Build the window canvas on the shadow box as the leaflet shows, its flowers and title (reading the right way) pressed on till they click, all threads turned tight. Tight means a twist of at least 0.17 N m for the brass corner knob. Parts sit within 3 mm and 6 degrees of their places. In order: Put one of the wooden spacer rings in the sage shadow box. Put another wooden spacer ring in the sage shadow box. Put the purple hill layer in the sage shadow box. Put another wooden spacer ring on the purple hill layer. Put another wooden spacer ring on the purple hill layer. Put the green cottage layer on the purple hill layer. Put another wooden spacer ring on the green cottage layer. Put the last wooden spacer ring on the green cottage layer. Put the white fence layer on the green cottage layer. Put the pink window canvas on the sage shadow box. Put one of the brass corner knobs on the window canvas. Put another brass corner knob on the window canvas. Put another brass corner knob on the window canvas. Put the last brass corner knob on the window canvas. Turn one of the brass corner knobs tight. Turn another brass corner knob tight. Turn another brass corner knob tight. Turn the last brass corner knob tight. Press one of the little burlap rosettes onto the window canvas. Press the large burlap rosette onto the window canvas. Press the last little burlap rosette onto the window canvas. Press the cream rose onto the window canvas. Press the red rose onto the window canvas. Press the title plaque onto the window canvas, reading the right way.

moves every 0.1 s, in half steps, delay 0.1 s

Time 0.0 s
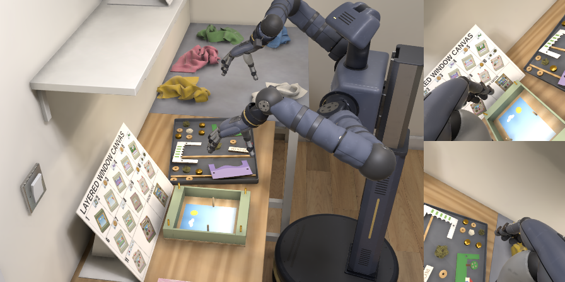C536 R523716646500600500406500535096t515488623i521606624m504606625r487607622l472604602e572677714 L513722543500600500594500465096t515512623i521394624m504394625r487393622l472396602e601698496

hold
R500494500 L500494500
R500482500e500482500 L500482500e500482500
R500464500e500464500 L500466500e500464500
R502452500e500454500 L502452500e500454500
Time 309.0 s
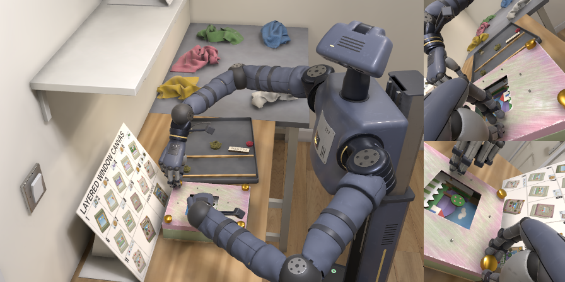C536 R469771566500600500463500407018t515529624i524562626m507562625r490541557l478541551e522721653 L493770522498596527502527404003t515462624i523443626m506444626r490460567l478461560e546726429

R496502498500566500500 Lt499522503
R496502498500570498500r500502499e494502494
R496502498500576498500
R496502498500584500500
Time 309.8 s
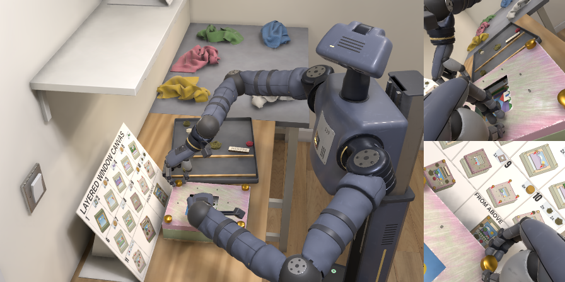C536 R469771566500600499400500494018t514529624i524562625m507562625r490543555l478542551e518726645 L493770522498596527502527404003t515462624i523443626m506444626r490460567l478461560e546726429

R496502498502550498500
hold
Rt505512497
hold
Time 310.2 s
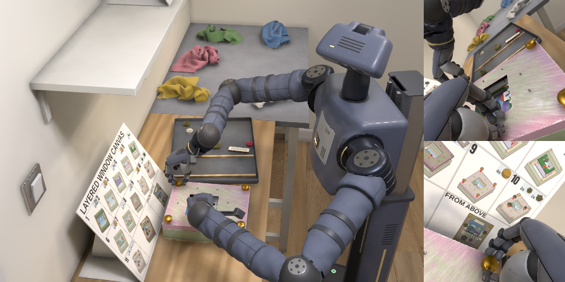C536 R469771566499600499405500531018t514529624i524562625m507562625r490543555l478542551e514728636 L493770521498596527502527404002t515461624i523443626m506444626r490460567l478461560e546726429

Rt503509498i499495499m500497499
Rt500503500i500498500m500499500
R494502498502498500500t499499500i500501500m500501500
R496502498502496500500t499498500i500502500m500502500
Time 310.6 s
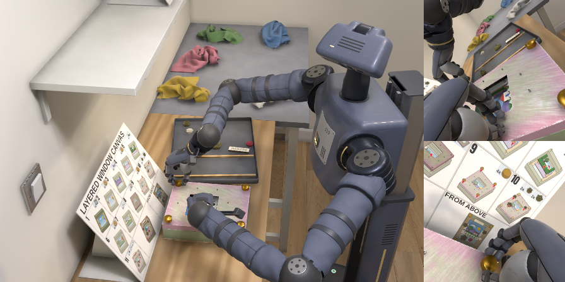C536 R469771566500600500405500531019t514528624i524563626m507563625r490543555l478542551e514728636 L493770521498596527502527404003t515461624i523443626m506444626r490460567l478461560e546726429

R496502500500488498500t500497500i500504500m500504500
R496500500500460498500t500496500i500505500m500504500 Lt499522503
R496500500500430500500t501496500i500506500m500506500r500498504l500498504e524478558
R498502502500410500500t501498500m500504500l500499503
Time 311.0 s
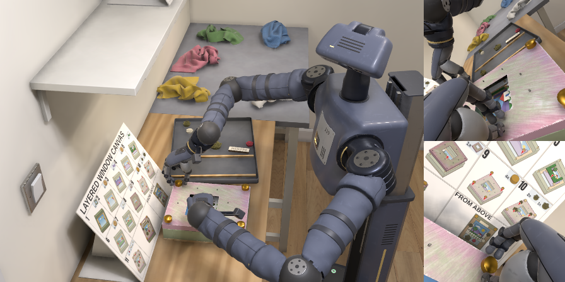C536 R469771565500600500401500511028t513524624i524567626m507567625r490543556l478542551e515727639 L493770521498596527503527404002t515461624i523443626m506444626r490460567l478461560e546726429

R498502502500404498500r500498507l501498506
R496502500500408498500t501500500r500500504l501500503 Lt499522503
R496502500498416500500r500500504l500500503
R496502500498424500500r500500502l500500502e512478523
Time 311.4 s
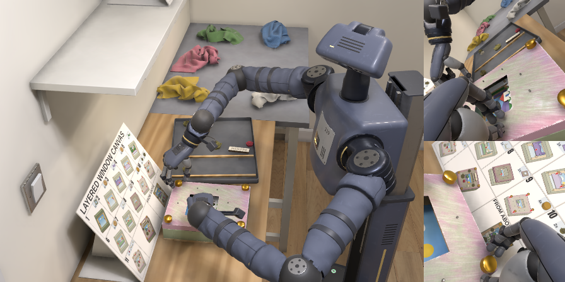C536 R469771565500600501415501447032t515523624i524570626m507570625r490541563l479540556e521722651 L493770521498596527502527404003t515461623i523443626m506444626r490460567l478461560e546726429

R496502500498430500500r500500502
R496502500498434500500r500500502
R496504500500436500500l500500501
R496502498500434500500r500499501
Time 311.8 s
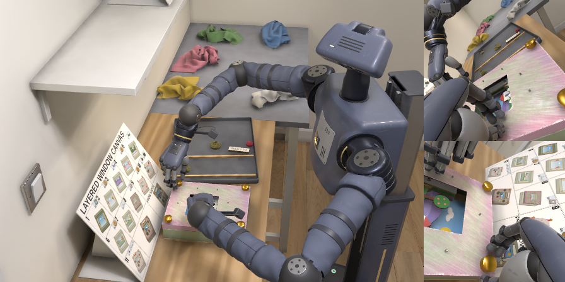C536 R469771566499600500452500412032t515523624i524570626m507570625r490541565l478540558e523719654 L493771521498596527502527404003t515462623i523443626m506444626r490460567l478461560e546726429

R496502498500430498500
R496504500500424498500l501499501
R496502498500418500500
R498502498500412500500
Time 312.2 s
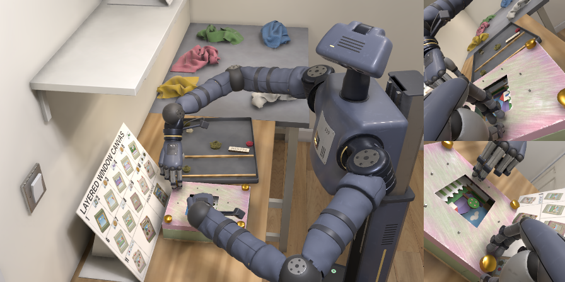C536 R469771566500600500503500400032t515523624i524570626m507570625r490540566l479539559e519721648 L493770521498596527502527404003t515462623i523443626m506444626r490460567l478461560e546726429

R498502498500410500500e459496429 Lt499521504
R496504498500408500500
R496504500502406500500 Lt500520504
R496506500502410500500
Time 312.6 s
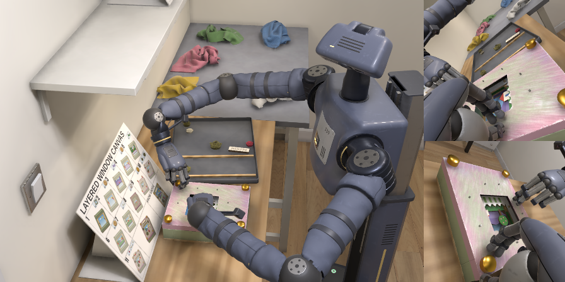C536 R469771565500600499564499423032t515523624i524570626m507570625r490540566l479539560e511721634 L493770521498596527503527404003t515461623i523443626m506444626r490460567l478461560e546726429

R496504500502420500500 Lt500519504
R496504500502452500500
R496504500502482500500
hold
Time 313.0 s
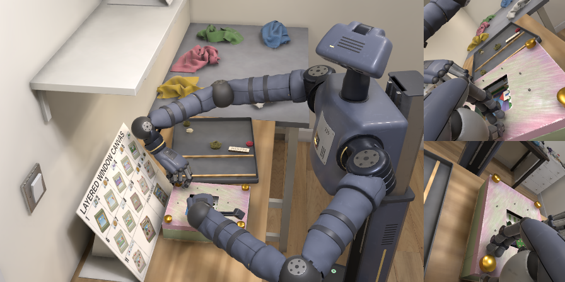C536 R469771565500600499592499460032t515523624i524570626m507570625r490540566l479539560e506720619 L493771521498596527503527404001t516460623i523443626m506444626r490460567l478461560e546726429

R498502502502500500500 Lt499519505
Lt500519504
hold
Rt500504500i500494499m500496500 Lt499519503
Rt500505500i500493500m500495500
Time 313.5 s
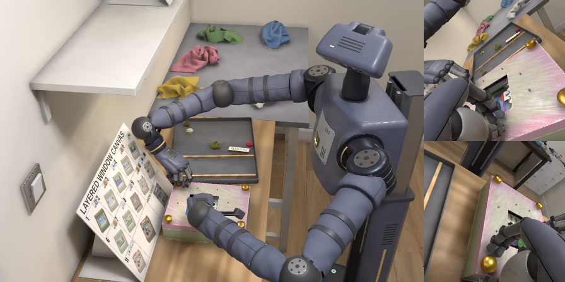C536 R469771565500600500592500460032t515523624i524570626m507570625r490540566l479539560e506719619 L493770521498596527503527404001t516460624i523443626m506444626r490460567l478461560e546726429

Rt500505500m500495500 Lt499520504
Rt500505500i500496500m500495500
R496504498500502500500t500505500m500496500
Rt500503499i499497499m500499499 Lt499521503
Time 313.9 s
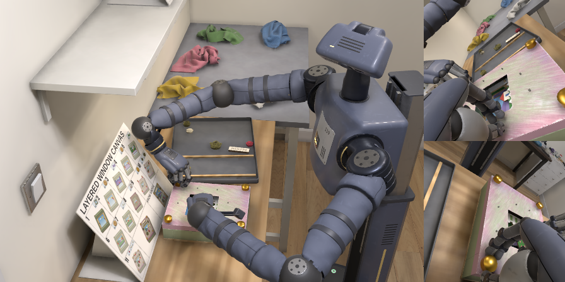C536 R469771565500600500592500460021t515528625i524564626m507564625r490540566l479539560e506719619 L493770521498596527503527404001t515460624i523443626m506444626r490460567l478461560e546726429

R496502500500502500500t500507498i499495499m500498499r500500497l500500498
R496502500500504498500t501508497i499495498l501500497
R496502500500510498500t501509498i499494499m499496499r500500497e501492510
R496502498500538500500t501509498r500500497l501501497 Lt498521503
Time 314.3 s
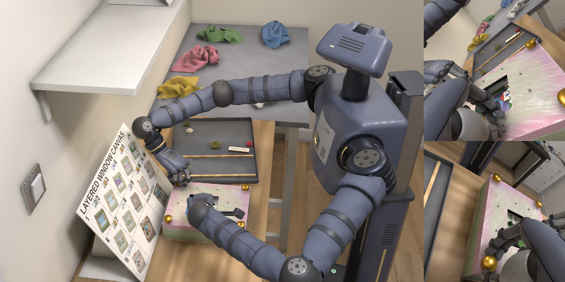C536 R469771565500600500591500458019t515529624i524563626m507564625r490540564l479539558e506720619 L493770521498596527502527404002t515461624i523443626m506444626r490460567l478461560e546726429

R496502500500568500500i499494499r500500497
R496504500500586500500i499493498m500497499r500500497l500500498
R496504500500592500500t501510498r500500497l500500498 Lt498522504
R496502500498594500500t502511497i498493498l500500498e540506585 Lt499521504
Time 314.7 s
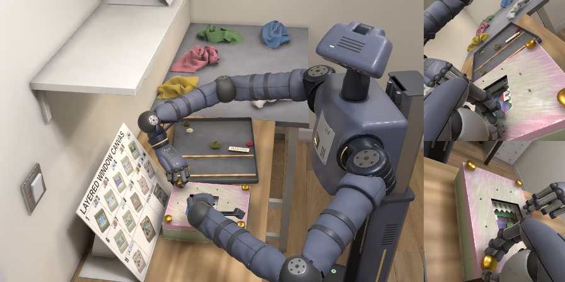C536 R469771565500600501566500425018t514529624i524562626m506562625r490540560l479540555e509721631 L493770521498596527502527404003t515461623i523443626m506444626r490460567l478461560e546726429

R496502500498592500500r500501498l500501498
R496504500500588500500r500501498l500501498
R496502500500584500500t503511497m500496498
R496502498498578500500e527482544
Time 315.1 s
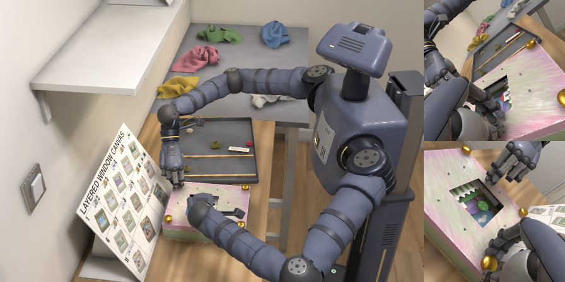C536 R469771566500600501505501400018t514530624i524562626m506562625r490541558l479540552e518721647 L493770521498596527502527404003t515461624i523443626m506444626r490460567l478461560e546726429

R496502498498574500500r499501499l500501499
R496502500498568500500
R494502500500566500500
R494502500500568498500t505511497m500496499r500502499
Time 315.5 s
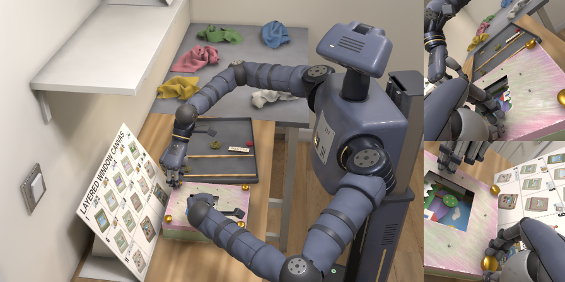C536 R469771566500600500452500412018t513529624i524562626m506562625r490541556l478541551e522718654 L493770521498596527502527404002t515461624i523443626m506444626r490460567l478461560e546726429

R494502500500570500500 Lt499522504
R496502500500576500500
R496504498500584500500
R494504498500592498500e471520454 Lt499522503
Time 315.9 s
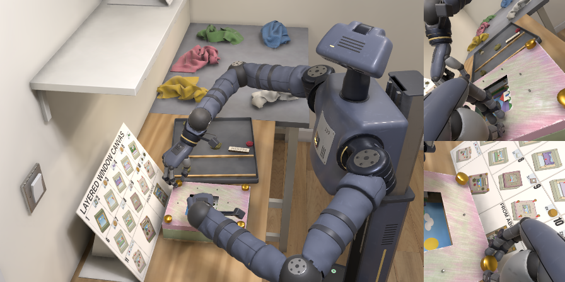C536 R469771566500600500415500447018t513530624i524562626m506563625r490543556l478542551e522720653 L493770521498596527502527404002t515461624i523443626m506444626r490460567l478461560e546726429

R494502500500594498500t507511497
R496502500502590500500
R496504498502580500500
R496504498502550498500
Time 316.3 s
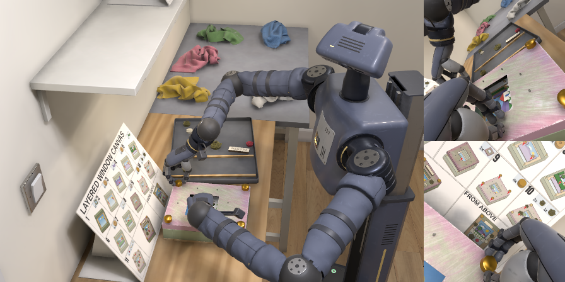C536 R469771566499600499400500510018t513529624i524561626m506562625r490543556l478542551e516725642 L493770521498596527502527404003t515461624i523443626m506444626r490460567l478461560e546726429

hold
hold
hold
Rt503506499i499497499m500498499
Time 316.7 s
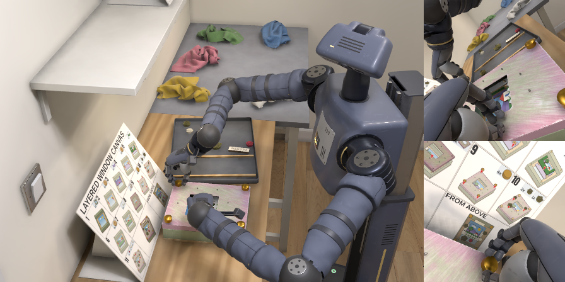C536 R469771565500600500405500531018t514529624i524561626m506563625r490543556l478542551e514727636 L493770521498596527502527404003t515461623i523443626m506444626r490460567l478461560e546726429

Rt499500500i500499500m500500501 Lt499522504
R496502502500496500500t500498500i500501500m500502500
R496502500500488500500t500497500i500503500m500503500e503490514
R496502500500466500500t501497500i500504500m500504500
R496500500500440498500t501495500i500509500m500506500r500499502l500499501
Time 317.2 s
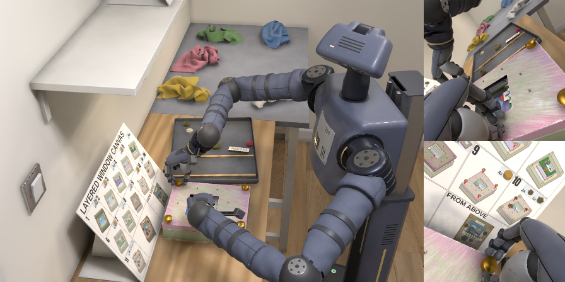C536 R469771566500600500404500527022t514526624i524563626m506565625r490543556l478542551e514726637 L493770521498596527502527404002t515461624i523443626m506444626r490460567l478461560e546726429

R498500500500422498500t501498500i500507500r500496503l501497503
R498502500500418500500r500499505l501498505e530476558
R496504498498426500500i500501500r500499504
R496504498498440500500r500501505
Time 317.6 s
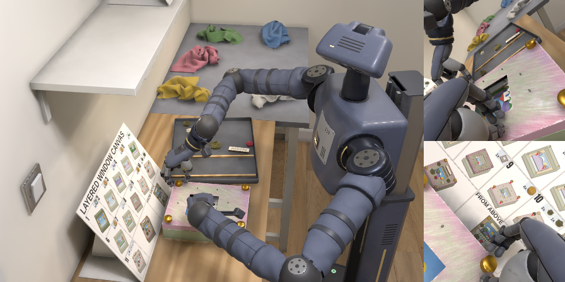C536 R469771566500600501403500477033t515523624i524571626m506570625r490540559l479539554e519722648 L493770521498596527502527404003t515461624i523443626m506444626r490460567l478461560e546726429

R496502498498464500500l500501503
Rr500501503
R496502500r500500502l500500502
Rl500500501
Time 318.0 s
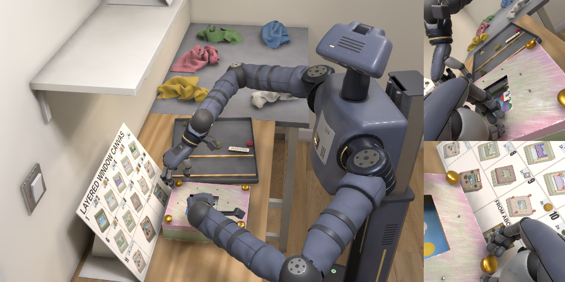C536 R469771566500600500413500450032t515523624i524571626m506571625r490541564l479540558e522720652 L493770521498596527502527404003t515461624i523443626m506444626r490460567l478461560e546726429

Rt500504500i500494500m500495500r500499502l500499502
Rt500511500i500488500m500488500r500499501
Rt501510498i499494498m500495498r500499500l501500500
Rt500499500i500496500m500497500l501500500
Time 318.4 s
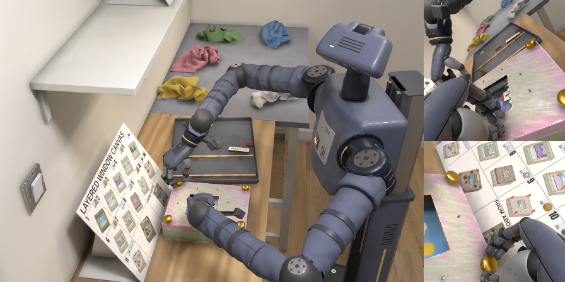C536 R469771566500600500413500450020t515528625i524563626m506563626r490540566l478539560e522720652 L493770521498596527502527404003t515461624i523443626m506444626r490460567l478461560e546726429

Rt501508498i499494499m500495499
R496502498t502524492i498485496m499487496r500501498l500500498
Rt505539483i497479492m499481491r500500497
R496502498500502500500t506542479i496478490m499481489r500500497l501500497
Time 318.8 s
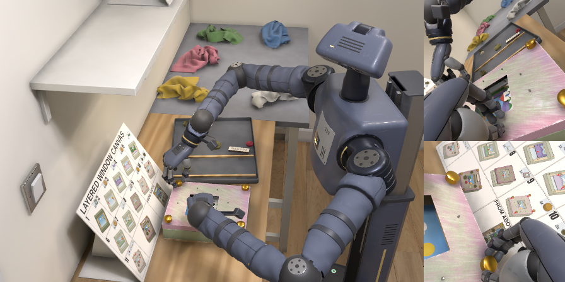C536 R469771566500600500413500450017t514529624i524561626m506561625r490540564l479539558e522720652 L493770521498596527502527404003t515461624i523443626m506444626r490460567l478461560e546726429

R496502498t506542479m499481489r500500497l501501497
R498502498500504500500t506541480m498481490r500500497
R498502498500506500500t506539482i497479492m497482491r500500497l500500498
R498502498500510498500t505536484i498481493m496483492r500500497l500500498
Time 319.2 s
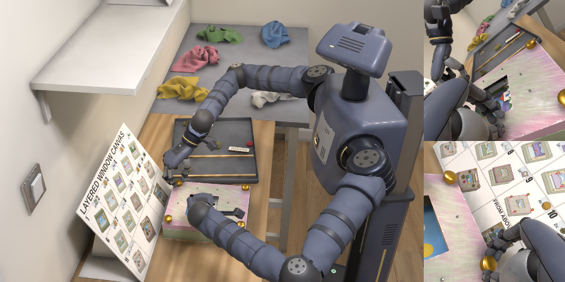C536 R469771566499600500412499453016t514529624i523561626m510561625r490540561l479540555e522720652 L493770521498596527503527404003t515461624i523443626m506444626r490460567l478461560e546726429

R498502498500514498500t505532487i497484494m496485493l500500498
R498502496500522500500t505528490i496486495m497487494r500501498l500501498
R496502498500526500500t506524491i496488495m499489495r500501498l500501498
R496502498500518500500t507520494i498490497m499491496
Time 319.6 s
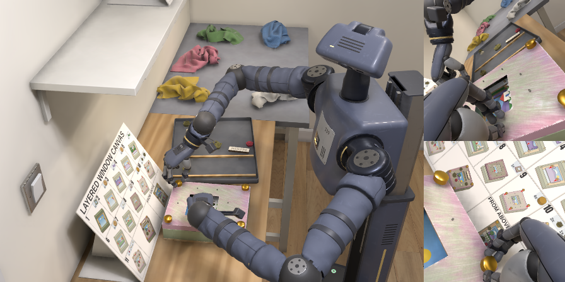C536 R469771565499600500407499464016t512530624i525560626m506561625r490541558l479540553e521721651 L493770521498596527502527404003t515461624i523443626m506444626r490460567l478461560e546726429

Rt507521493i498490496r499501499l500501499
Rt508524492i497489496m499489495 Lt499521504
Rt508525491m499488494r499501499
Rt509529489i497486495m500486494r500502499 Lt499521503
R496502500500502498500t509531488i497485494m500485493
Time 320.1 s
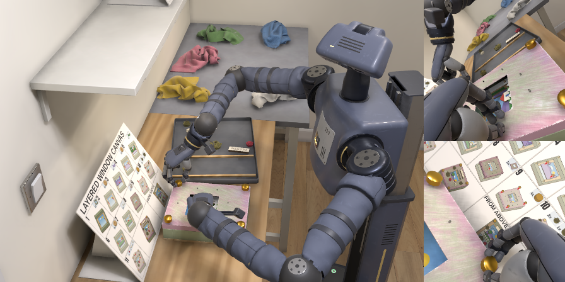C536 R469771565499600500405499469016t512530624i524560626m505561625r490542556l478542551e520722650 L493770521498596527502527404002t515461624i523443626m506444626r490460567l478461560e546726429

R496502500500504498500t509532487i497484494
R496504498502504500500t509531488i496485494
R496504498502504500500
R496502500500506500500t510529488m499486493
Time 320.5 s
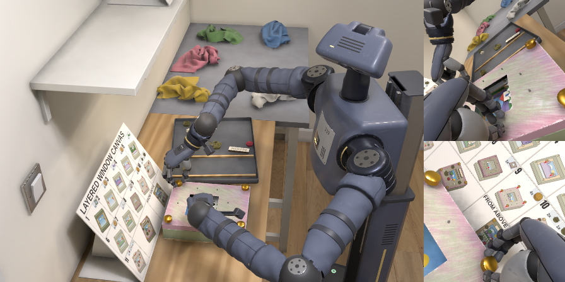C536 R469771565500600500404500471016t512530624i525560625m506561625r490543556l478542551e520722649 L493770521498596527502527404002t515461623i523443626m506444626r490460567l478461560e546726429

Rt510528489i497486494
R496504500500504500500
R496504500500504500500
R496502500500506500500 Lt499522504
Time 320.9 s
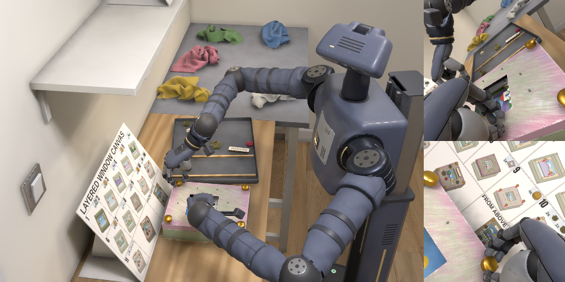C536 R469771565499600500404500473016t512530624i525560625m506561625r490543556l478542551e520722649 L493770521498596527502527404002t515461623i523443626m506444626r490460567l478461560e546726429

Rt511529488
R496502500500504498500
R496502500500506498500
R496502498500506500500t510530488i496484494m500485493
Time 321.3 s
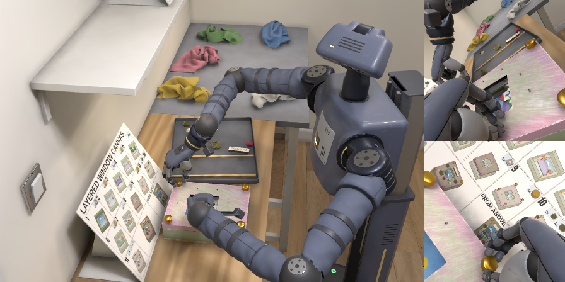C536 R469771566500600500403500476016t514530624i525561625m506561625r490543556l478542551e520723649 L493770521498596527502527404003t515461624i523443626m506444626r490460567l478461560e546726429

R496502498500504500500
R496504498500504500500
R496504498500506500500
hold
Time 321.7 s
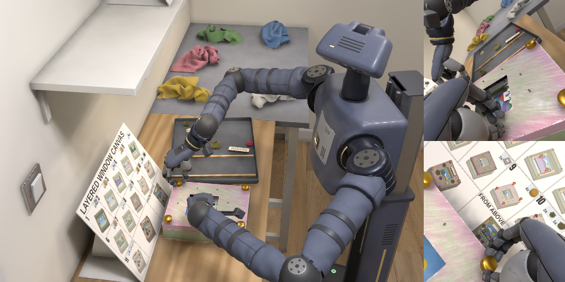C536 R469771566500600500402500479016t514530624i524561626m507561625r490543556l478542551e519723648 L493770521498596527502527404003t515462624i523443626m506444626r490460567l478461560e546726429

R496504498500504500500t510529489
R496504498500504500500
R496502498500504498500
R496504498500506498500t511528489i497484494m498486493
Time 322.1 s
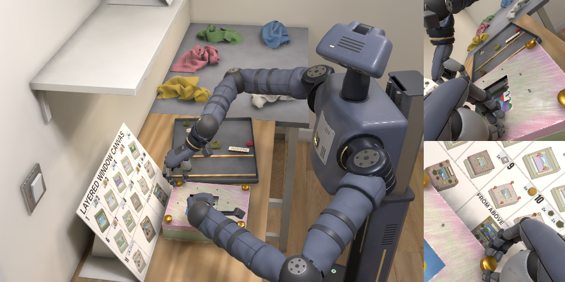C536 R469771566499600500402499482016t514530624i524561626m507561625r490543556l478542551e519723648 L493770521498596527502527404003t515462624i523443626m506444626r490460567l478461560e546726429

hold
R496502498500504500500
R496504498500504500500
R496504498500506500500t511529488
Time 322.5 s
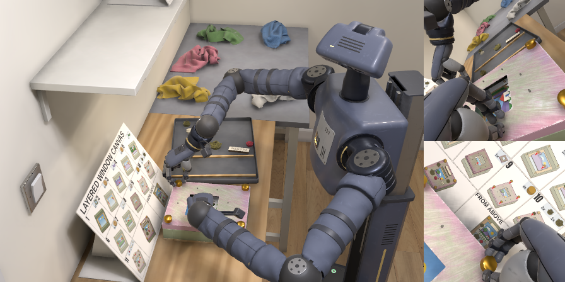C536 R469771566500600500401500484016t514530624i524561626m505560625r490543556l478542551e519723647 L493770521498596527502527404003t515462624i523443626m506444626r490460567l478461560e546726429

Lt499521504
R496504498500504500500
R496502498500506500500
Lt499521503
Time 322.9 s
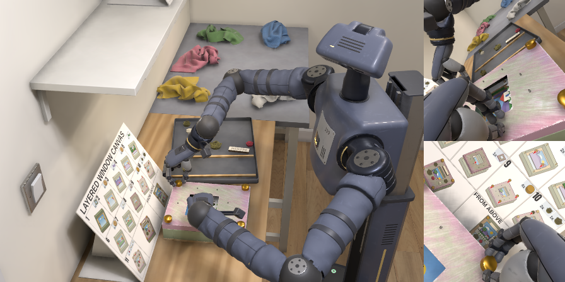C536 R469771566500600500401500487016t514530624i524561626m505560625r490543556l478542551e518724647 L493770521498596527502527404002t515461624i523443626m506444626r490460567l478461560e546726429

R496504498500504500500t511530488i497483494m500486493e496494496
R496504498500506500500
hold
R496504498500504500500
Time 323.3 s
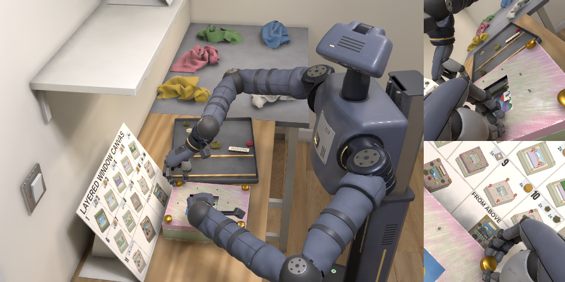C536 R469771566500600500400500490016t514530624i524561626m506560625r490543556l478542551e518723646 L493770521498596527502527404002t515461624i523443626m506444626r490460567l478461560e546725429

R496504498500504500500t512528489
hold
Rt512527490i497484494m499487494 Lt499522503
R496504496500502498500
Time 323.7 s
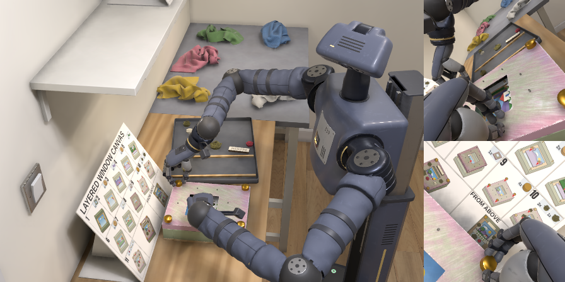C536 R469771566499600500400499492016t514530624i525561626m506560625r490543556l478542551e518723646 L493770521498596527502527404002t515461624i523443626m506444626r490460567l478461560e546726429

hold
Rt511526490m500489495
Lt499521503
R496504496500502500500t511525491
R496504496500504500500
hold
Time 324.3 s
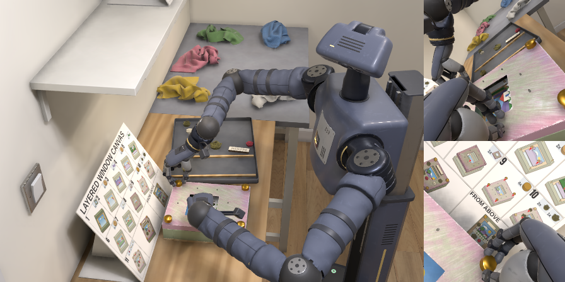C536 R469771566500600500400500493015t514530624i526561626m505559625r490543556l478542551e518723645 L493770522498596527502527404003t515462624i523443626m506444626r490460567l478461560e546726429

R496504496500504500500
R496504496500506500500
hold
R496504496500504500500
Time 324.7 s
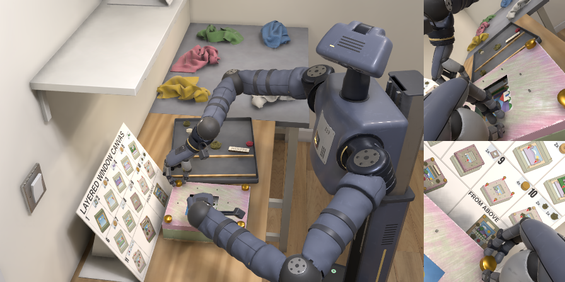C536 R469771566500600500400500496015t514530624i526560626m505559625r490543556l478542551e517723645 L493770521498596527502527404003t515462623i523443626m506444626r490460567l478461560e546726429

R496504496500504500500
R496504496500506498500
hold
hold
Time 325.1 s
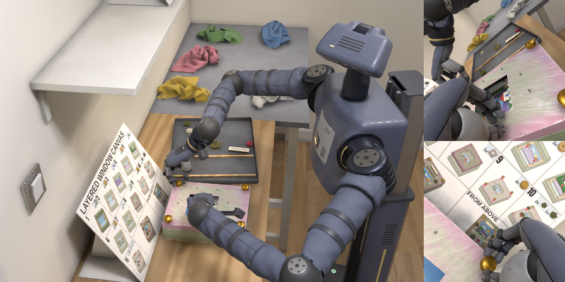C536 R469771566500600500400500498015t514529624i526560626m505560625r490543556l478542551e517724644 L493770521498596527502527404003t515462623i523443626m506444626r490460567l478461560e546726429

R496504498500504500500
hold
R496504496502504500500
R496504496500506500500t512525491i495485494m500490495
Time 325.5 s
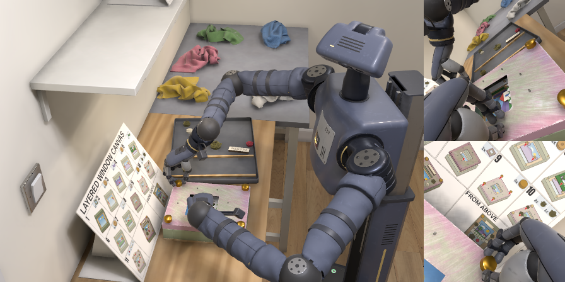C536 R469771566500600500400500500016t514529624i526560626m505560625r490543556l478542551e517724644 L493770521498596527502527404003t515462623i523443626m506444626r490460567l478461560e546726429

R496504498500506500500
R496504498500504500500
R496504498500504500500
R498502500500506498500t502527489m500488494
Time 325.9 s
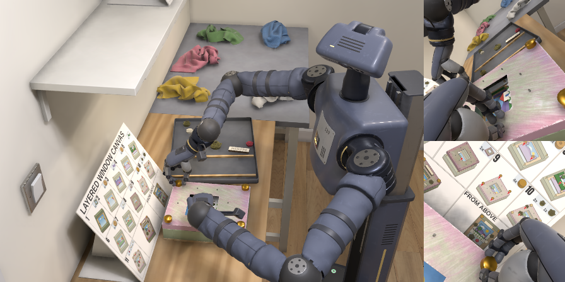C536 R469771565500600500400500503015t522530624i523560625m505560624r490543556l478542551e516724643 L493770521498596527503527404003t515461623i523443626m506444626r490460567l478461560e546726429

R500502502t494523491i498484494m500486493 Lt499521504
R502502502500504498500t490512495i499488495m500489495
Rm501489495 Lt498521505
Rt490507497i499489496m501490496 Lt498520505
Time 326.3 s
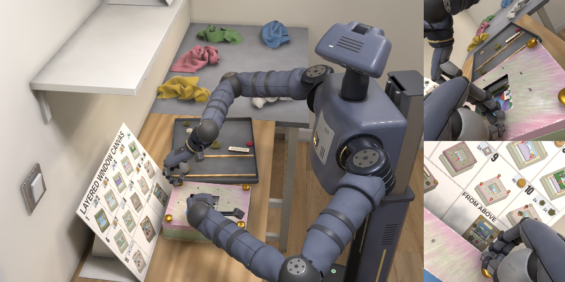C536 R468771565500600499400500506000t529549618i522555624m505556623r490543556l478542551e516724642 L493771521499596527503527404002t516460623i523443626m506444626r490460567l478461560e546726429

R502502500502500500500t489504499i499491497m500492497
Rt489500501i499493498m499493498 Lt498521503
Rt488496503i499496499m500496499 Lt498522503
R504502500t491494503i500497499m500497499 Lt497522503
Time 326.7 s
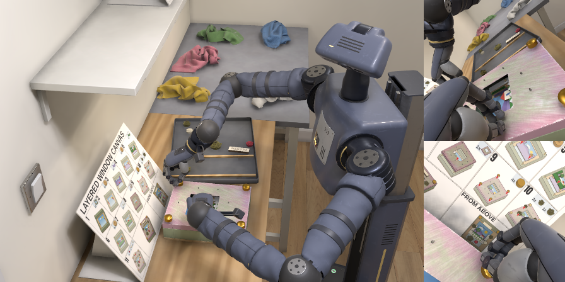C536 R468771565499600500400499507000t528548619i523555625m506556624r490543556l478542551e516724642 L493770521499596527503527404001t516459624i523443626m506444626r490460567l478461560e546726429

Rt491490504i500501500m500501500r500499502l500499501 Lt497523504
Rt491482505i501508500m500508500r500499504l501497503 Lt497523504
Rt490476505i501513500m501512500r500497507l501498507 Lt497524503
Rt489475505i501512500m501511500r500498507 Lt497524503
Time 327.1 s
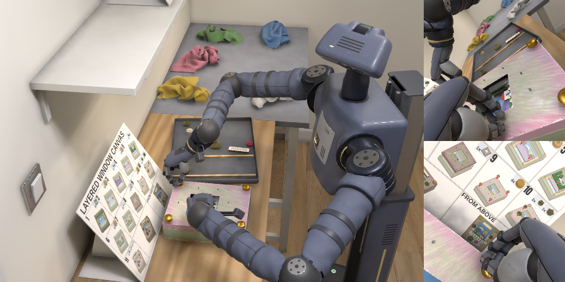C536 R469771565499600500400499507000t527546620i523558625m506560625r490542558l478540552e516724642 L493770521499596527503527404001t516459624i523443626m506444626r490460567l478461560e546726429

Rt487476504m500506501r500499505l500500504 Lt497524503
Rt487485501l500500502
Rt495497500i499501500r500500502 Lt498524504
Rt501504500
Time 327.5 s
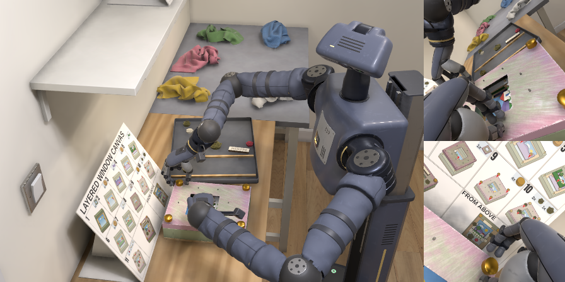C536 R469771566500600500400500507036t514519625i524570625m506570626r490540565l479539559e516724642 L493770522499596527502527404002t515461623i523443626m506444626r490460567l478461560e546726429

hold
Rt503504500
hold
hold
